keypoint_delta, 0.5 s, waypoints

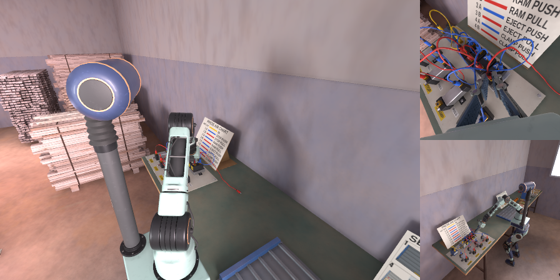R -118 701 1139, 2 77 64, 100 -1 -3, 13. Base. Camera 818, -1 43 90, 100 2 0

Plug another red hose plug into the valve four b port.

R501510500513499500488499501 B500500500
